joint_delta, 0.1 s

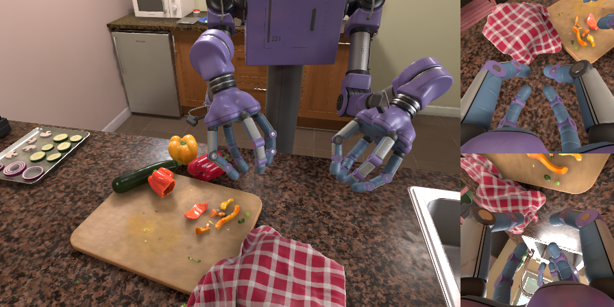R joints 35 1 104 73 -138 -54, 694 -176 182, 48 32 -82, -48 87 6, 67, tips 0 -44 179, 42 0 179, 0 42 179, -42 0 179. L joints 34 -8 94 69 -115 129, 724 40 172, 44 -63 -64, -38 -78 50, 39, tips 0 29 179, 30 0 179, 0 -30 179, -29 0 179. Camera 1240 -206 618, -81 -2 -59, -1 100 -2

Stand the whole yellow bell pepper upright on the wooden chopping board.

R474559566638395640550t500475499i527500500m500527500r473500500 L482564559600435564501t500500500i500500500m500500500
